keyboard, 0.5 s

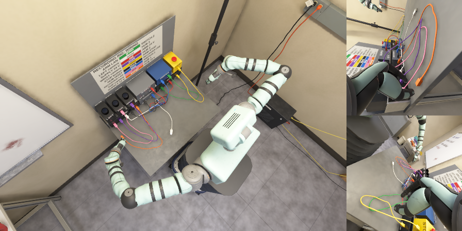R 308 1066 642, -12 98 17, -82 0 -57, 13, tips 13 21 104, 13 57 105, 6 37 62. L -288 1234 254, -35 85 40, -58 15 -80, 12, tips 13 -22 104, 13 -57 105, 5 -36 62. Base. Camera 1304, 5 94 34, 100 -6 0

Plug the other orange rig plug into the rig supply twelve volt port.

R> x1 L> d3 r1 w37 k4 e7 j8 x1
